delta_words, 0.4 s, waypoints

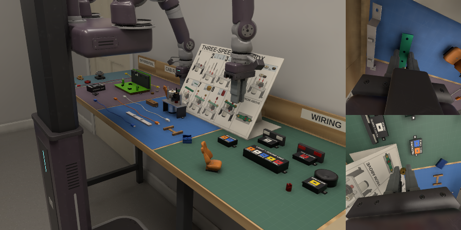R 217 321 992, -1 100 0, -81 -1 -58, 15. L 66 438 1474, 1 100 0, -70 1 -72, 21. Base. Camera 464, 0 36 93, 100 -1 0

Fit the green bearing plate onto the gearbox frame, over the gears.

R right 0 close 15 L left 7 up 87 near 9 cw 1 close 8 B500500500
